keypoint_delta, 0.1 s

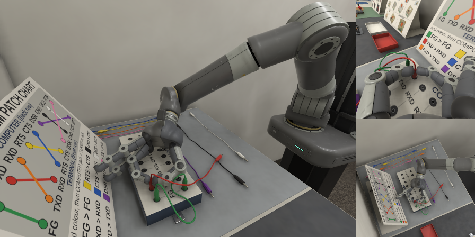R -61 328 300, -18 40 -90, -98 -2 18, 3, tips 0 -15 156, 30 119 162, 0 11 159, -30 118 162. Base. Camera 1213, 1 46 89, 100 -1 0

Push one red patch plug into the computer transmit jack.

R500506500496500501504500499t500520486i500492506m500468476r500492506 B500500500
